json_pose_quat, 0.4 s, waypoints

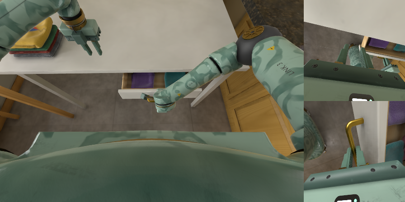R 373 -45 701, 34 1 -94, 94 2 34, 12. L 512 243 921, 0 0 -100, 2 -100 0, 32. Base. Head 0 69. Camera 143 0 1293, 36 0 -93, 0 -100 0
{"right": {"position": [0.373, -0.045, 0.701], "rotation": [0.119, 0.688, 0.704, 0.126], "gripper": 0.012}, "left": {"position": [0.512, 0.243, 0.921], "rotation": [0.001, 1.000, 0.009, 0.002], "gripper": 0.032}, "base": [0.000, 0.000, 0.000], "head": [0.002, 1.200]}

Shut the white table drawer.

{"right": {"position": [0.465, -0.045, 0.700], "rotation": [0.198, 0.675, 0.681, 0.201], "gripper": 0.000}, "left": {"position": [0.513, 0.243, 0.920]}}
